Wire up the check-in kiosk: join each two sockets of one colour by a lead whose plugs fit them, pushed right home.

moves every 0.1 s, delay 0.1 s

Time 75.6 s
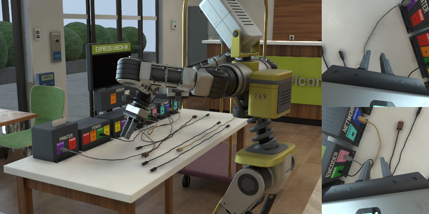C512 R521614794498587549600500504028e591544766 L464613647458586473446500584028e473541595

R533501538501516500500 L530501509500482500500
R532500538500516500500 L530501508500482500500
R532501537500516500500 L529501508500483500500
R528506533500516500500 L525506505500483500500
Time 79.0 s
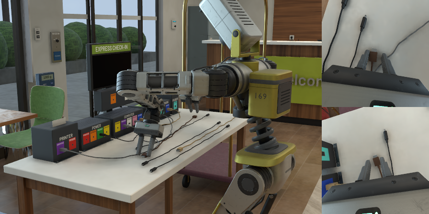C512 R547625824524586544588500452028e593553767 L482632647479587455410500543036e471554610

L502500503
L501500498
L500500496
L499500497
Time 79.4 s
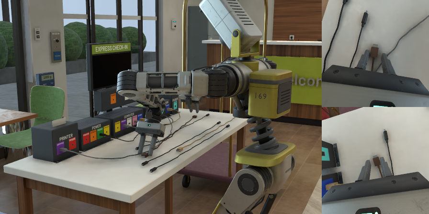C512 R547625824524587544588500452028e593553767 L483632649479587455410500543036e472554612

hold
hold
hold
hold
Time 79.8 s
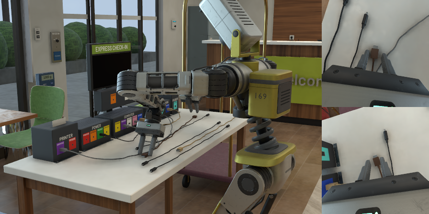C512 R547625824524587544588500452028e593553767 L483632648479587455410500543036e471554611

R500502500500496500500 L501501499500497500492
R500505499500492500500 L502502499500494500500
R501509499500491500500 L501501499500495500500
R500511499499491500500 L501501499
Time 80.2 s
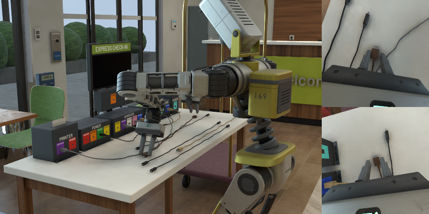C512 R547626824521586545590500457028e595553768 L483632648481587454408500539028e471555611

R500513499
R500513500
R500510500
R500505500 L500501500
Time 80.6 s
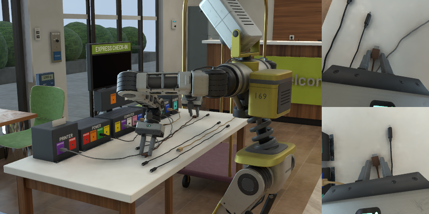C512 R547631824518587546594500465028e596556768 L483632648482587454407500537028e471555611

hold
hold
R500501500500500500472 L500501500500500500472
hold
